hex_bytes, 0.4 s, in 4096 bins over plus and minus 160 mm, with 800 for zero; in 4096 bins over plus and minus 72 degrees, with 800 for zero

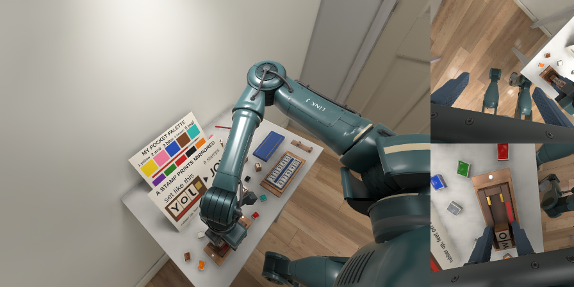R -22 584 150, 1 100 -1, 75 -1 -67, 33. L -129 372 -79, 0 100 0, 26 0 96, 110. Base. Camera 623, -6 77 63, 100 8 0

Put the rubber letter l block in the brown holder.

8097F8777800800800B39800800800800800800000800800800
